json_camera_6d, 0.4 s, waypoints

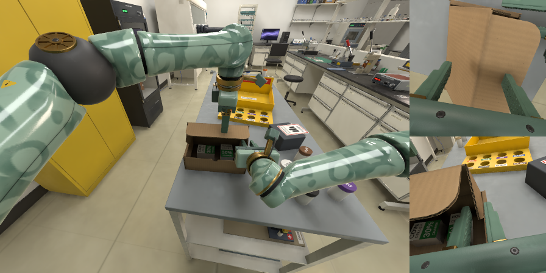R 150 26 480, 6 -35 94, 100 2 -5, 20. L 69 -53 459, 3 69 72, -15 72 -68, 75. Base. Head 6 39. Camera 1305, 0 -78 -63
{"right": {"position": [0.150, 0.026, 0.480], "rotation": [-0.004, -0.938, -0.346, 0.998, 0.016, -0.054], "gripper": 0.020}, "left": {"position": [0.069, -0.053, 0.459], "rotation": [0.989, 0.089, -0.120, -0.147, 0.720, -0.678], "gripper": 0.075}, "base": [0.000, 0.000, 0.000], "head": [0.105, 0.680]}

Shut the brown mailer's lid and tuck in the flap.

{"right": {"position": [0.170, 0.030, 0.450], "rotation": [-0.038, -0.946, -0.321, 0.999, -0.032, -0.023], "gripper": 0.024}, "left": {"position": [0.069, -0.053, 0.460], "rotation": [0.989, 0.090, -0.120, -0.148, 0.721, -0.677], "gripper": 0.075}, "base": [0.000, 0.000, 0.000], "head": [0.103, 0.680]}
